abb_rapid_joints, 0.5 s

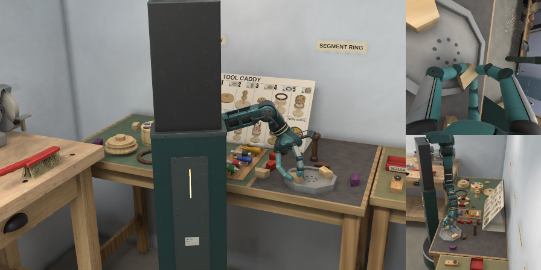R joints 98 -2 109 1 -70 113, -57 -370 44, -60 -18 -78, -62 72 31, 23, tips 0 -23 153, 12 7 150, -20 11 152. Torso joints 710. Base. Camera -1546 22 760, 94 -4 -35, -5 -100 -2
MoveAbsJ [98.4,-2.5,109.4,1.4,-69.8,113.1], vmax, fine, tool0;
g_MoveTo 23.2;
Set_thumb [0.0,-23.4,152.5];
Set_index [11.8,6.8,149.8];
Set_middle [-19.7,11.3,152.4];
Set_torso [710.2];
Set_base [0.0,0.0,0.0];

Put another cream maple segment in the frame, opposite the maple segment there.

MoveAbsJ [98.4,-2.4,109.5,1.4,-70.1,113.1], vmax, fine, tool0;
g_MoveTo 31.4;
Set_thumb [0.0,-28.1,151.8];
Set_index [14.9,8.9,149.8];
Set_middle [-22.7,12.9,152.0];
